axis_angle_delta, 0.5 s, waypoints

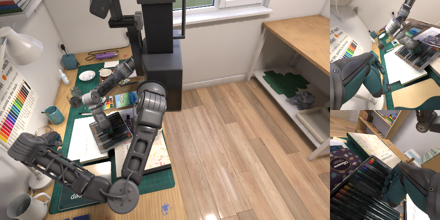R 328 116 807, 1 1 -100, -53 85 1, 0, tips 18 35 106, 19 54 108, 6 45 62, -10 42 56. L 451 330 986, -2 0 -100, -34 94 1, 5, tips 18 -32 106, 18 -62 108, 6 -43 74, -10 -40 66. Base. Camera -42 733 1678, 4 -67 -75, -100 -1 -5

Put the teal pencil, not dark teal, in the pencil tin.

right position: 0.0 0.0 -0.8; rotation: -0.72 0.10 0.68 0.7; thumb: 0.1 0.6 -0.3; index: 0.1 -0.6 -0.3; middle: 0.0 0.0 0.0; ring: 0.0 0.0 0.0
left position: -0.1 0.0 0.1; rotation: 0.34 0.03 0.94 0.6; gripper: 0.5; thumb: 0.0 0.1 0.0; index: 0.0 0.0 0.0; middle: 0.0 0.0 -0.1; ring: 0.0 0.0 0.0
base: 0.0 0.0 0.0
